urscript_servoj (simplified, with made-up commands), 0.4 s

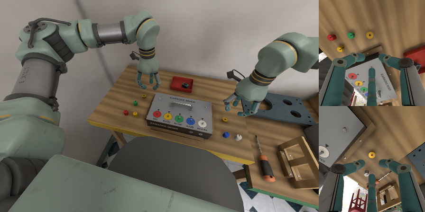R joints 116 42 -116 111 -102 90 -69, 461 -214 104, 0 0 -100, 27 -96 0, 38, tips 0 -27 147, 24 14 147, -24 14 147. L joints 100 37 -93 102 -118 111 35, 497 170 117, 0 0 -100, 100 10 0, 38, tips 0 27 147, 23 -13 147, -23 -13 146. Torso joints 266. Base. Camera 99 19 494, 59 16 -79, 25 -97 0
right: servoj([2.0196, 0.7345, -2.0311, 1.9402, -1.7801, 1.5741, -1.2129])
right: rq_move(187)
right: set_thumb([0.000, -0.027, 0.147])
right: set_index([0.024, 0.014, 0.147])
right: set_middle([-0.024, 0.014, 0.147])
left: servoj([1.7470, 0.6384, -1.6186, 1.7745, -2.0565, 1.9410, 0.6024])
left: rq_move(188)
left: set_thumb([0.000, 0.027, 0.147])
left: set_index([0.023, -0.013, 0.147])
left: set_middle([-0.023, -0.013, 0.146])
set_torso([0.266])
set_base([0.000, 0.000, 0.0000])

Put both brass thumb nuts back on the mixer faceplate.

right: servoj([1.9227, 0.7301, -2.0514, 1.9485, -1.8445, 1.4920, -1.1544])
right: set_index([0.023, 0.014, 0.147])
right: set_middle([-0.023, 0.014, 0.147])
left: servoj([1.6237, 0.7226, -1.6074, 1.7307, -2.1504, 1.9050, 0.8086])
left: set_thumb([0.000, 0.026, 0.146])
left: set_index([0.023, -0.013, 0.146])
left: set_middle([-0.023, -0.013, 0.147])
set_torso([0.264])
